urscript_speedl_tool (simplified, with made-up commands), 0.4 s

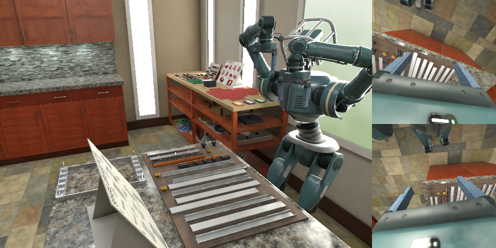R 383 201 1391, 0 100 0, 47 0 -88, 110. L 411 288 1063, 0 100 0, 47 0 -88, 110. Base. Camera 1524, -1 33 94, 100 3 0

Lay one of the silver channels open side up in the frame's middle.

right: speedl(in_tool([0.000, 0.000, 0.000, 0.00, 0.00, 0.00]), a=5)
right: rq_move(0)
left: speedl(in_tool([0.000, 0.000, 0.000, 0.00, 0.00, 0.00]), a=5)
left: rq_move(0)
set_base([0.150, 0.144, 0.131])
